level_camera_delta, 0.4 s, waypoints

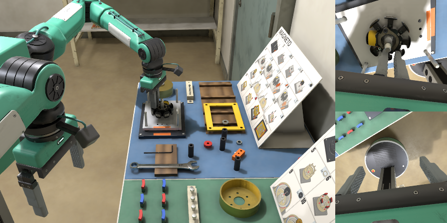R -203 446 427, 0 100 0, -32 0 -95, 110. L -62 666 1026, 0 100 0, -42 0 -91, 12. Base. Camera 731, -1 57 82, 100 2 0

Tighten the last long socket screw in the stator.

R500500500500500500500 L501500495499390500501 B500500500
